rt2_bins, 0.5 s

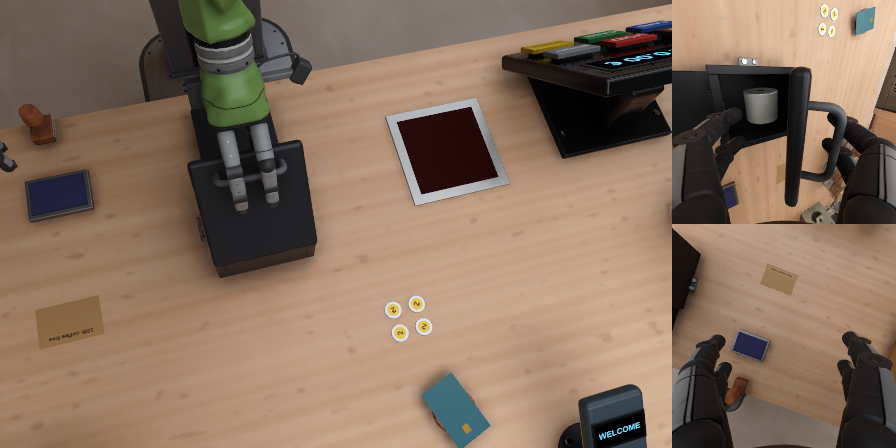R 623 -368 174, 30 11 -95, 37 -93 1, 126, tips 18 -74 147, 18 74 147, -18 74 147, -18 -74 147. L 678 -20 158, 47 0 -88, 88 0 47, 95, tips 19 56 146, 18 -55 147, -18 -55 147, -18 55 147. Camera 986 -45 827, -30 16 -94, 26 96 8

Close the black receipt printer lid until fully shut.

0 128 128 128 128 128 128 0 128 128 128 128 128 128 128 128 128 128 128 128 84 128 88 128 128 128 66 128 127 129 128 128 128 128 128 128 128 128 128
